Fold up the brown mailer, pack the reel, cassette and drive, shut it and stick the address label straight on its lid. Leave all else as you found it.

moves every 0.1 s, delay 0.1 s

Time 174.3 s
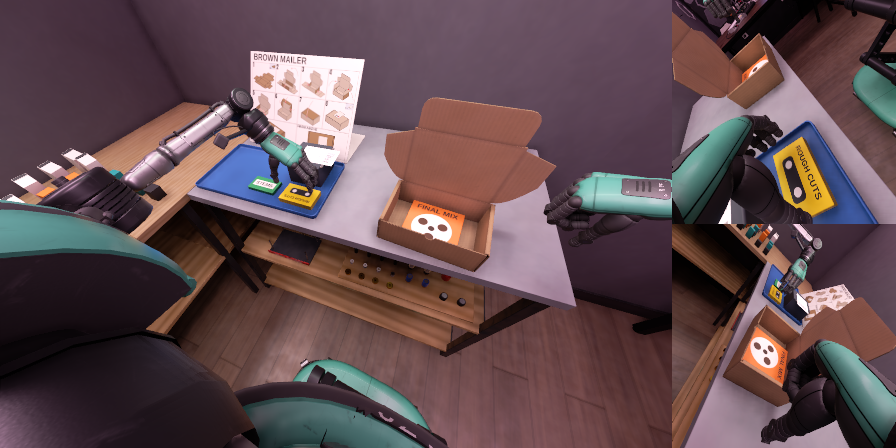C551 R591582311490597521416481552016t512502626i520532579m506534578r491531573l481532568e622545209 L462603368500600500407500536096t515515621i521390619m504396622r488399620l473406607e408555305 E526545

Lt499514489i500485491m500478488l497474479
Lt500506494m500488492r500487492l498484485
Lt500503497r500495496
Li500499499m500498498l499496495
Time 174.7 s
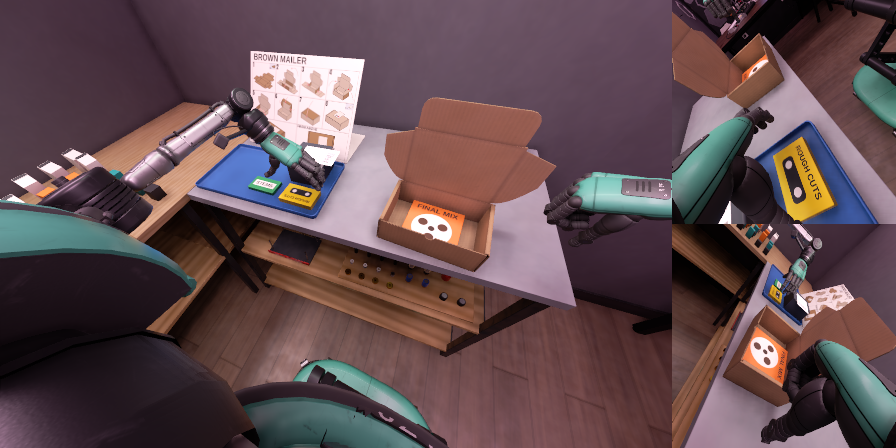C551 R591582311490597521416481552016t512502626i520532579m506534578r491531573l481532568e622545209 L462603368500600500407500536096t515536607i521370608m504370609r488371606l470377586e408555305 E526545

L500501500t500493506i500508506m500506505r500506505l502505505
L500503500t500488509i500513510m500512510r500511510l502505505
L501505501t500489509i500508506r500511509l501505506
L501506501t500493505i500506505m500505504r500505504l500503503
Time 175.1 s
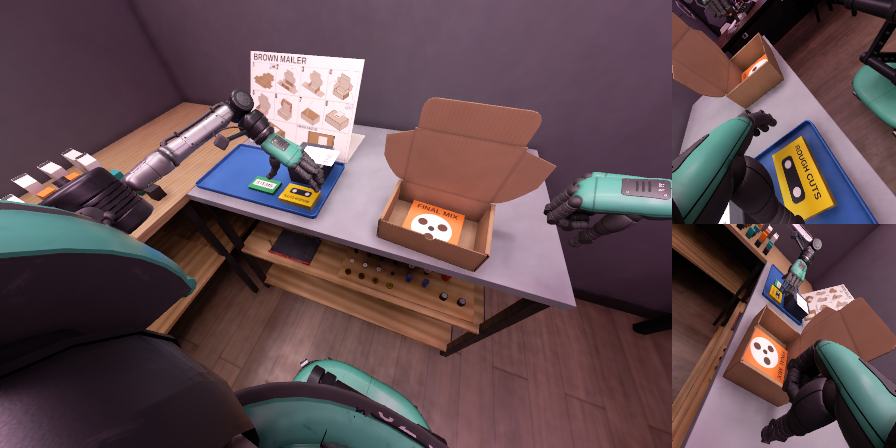C551 R591582311490597521416481552016t512502626i520532579m506534578r491531573l481532568e622545209 L462604368500600500407500536096t515528614i521379615m504378616r488378612l472383592e408555305 E526545

L501505501500501500500t500499501i500503501m500500499r500503502
L501505500t500496501i500508504m500503500
L501505501t500503497i500501500m500502501
L501505501t500499500m500499500
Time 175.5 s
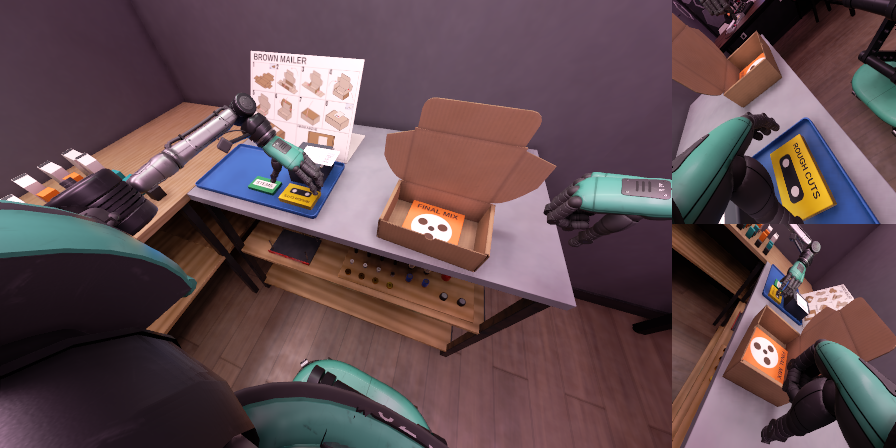C551 R591582311490597521416481552016t512502626i520532579m506534578r491531573l481532568e622545209 L463606369500600500407500537096t515522617i521386618m504382617r488382615l472385595e409556306 E526545

L501505501t500493503i500503501m500502501
L500505500t500500501i500499500m500500501
L500504500t500496502i500501501m500501501
L500502500t500504498i500497499
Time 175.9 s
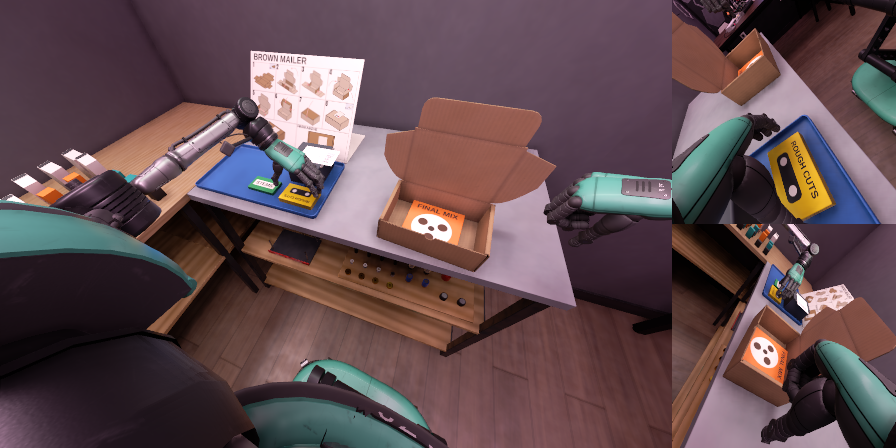C551 R591582311490597521416481552016t512502626i520532579m506534578r491531573l481532568e622545209 L463608369500600500407500537096t515521618i521385618m504383619r488382615l472385595e410557306 E526545

hold
Lt500503499
hold
L500503500
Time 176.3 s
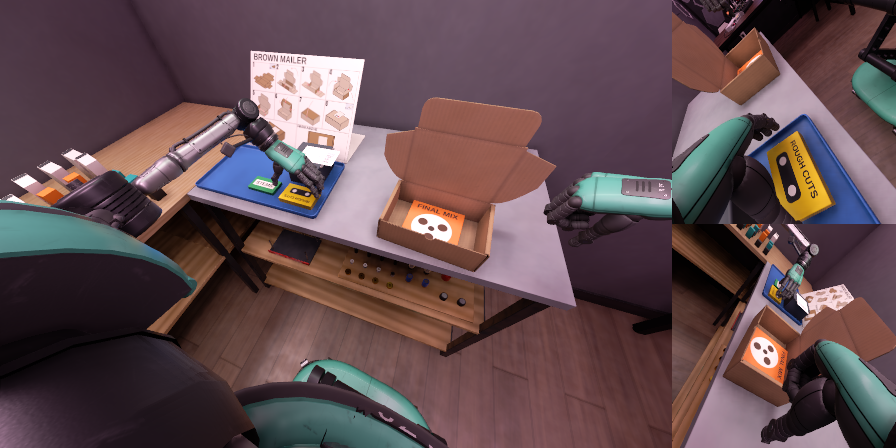C551 R591582311490597521416481552016t512502626i520532579m506534578r491531573l481532568e622545209 L463609369500600500407500537096t515523617i521383618m504383619r488382615l472385595e410557306 E526545

L500509500
L500515500
L499517500
L499514500
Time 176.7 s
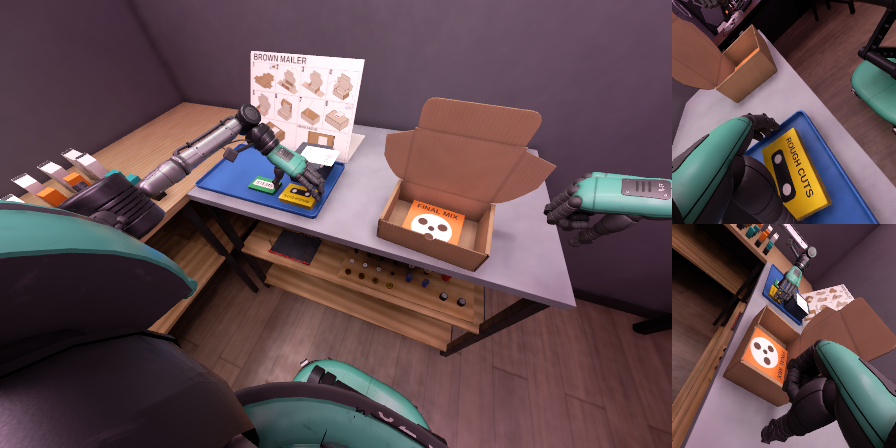C551 R591582311490597521416481552016t512502626i520532579m506534578r491531573l481532568e622545209 L463613369500600500407500537096t515523617i521383618m504383619r488382615l472385595e410558306 E526545

hold
L500501500
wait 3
Lt500498501i500503502m500502502r500503502l500503502
Lt500491505i500509505m500508505r500509505l500508506
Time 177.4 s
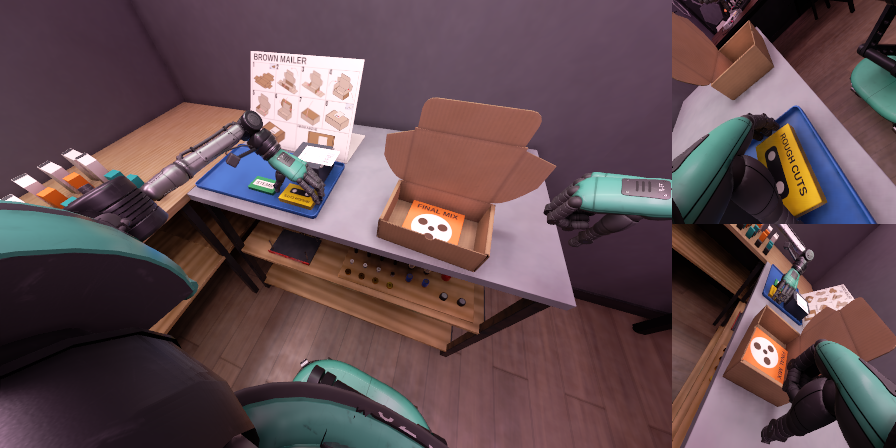C551 R591582311490597521416481552016t512502626i520532579m506534578r491531573l481532568e622545209 L463616369500600500407500537096t515523617i521383618m504383619r488382615l472385595e411560306 E526545

Lt500488506i500512507m500512506r500512506l500511508
Li500512506m500513505r500512504l500510507
Lt500496502i500497498m500505502r500504502l500504503
Lt500493502i500503500m500498499r500502501l500502501
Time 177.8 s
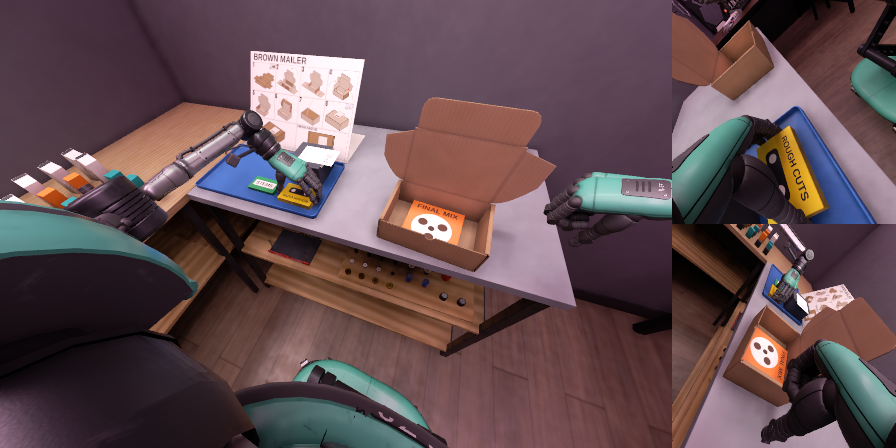C551 R591582311490597521416481552016t512502626i520532579m506534578r491531573l481532568e622545209 L463615369500600500407500537096t515516621i521392623m504393625r488393621l472396603e411560306 E526545

L500501500t499483504i500507502m500499499r500502501
Lt500475505i500512503m500503500
Lt500474505i500513504m500505501
Lr500503501
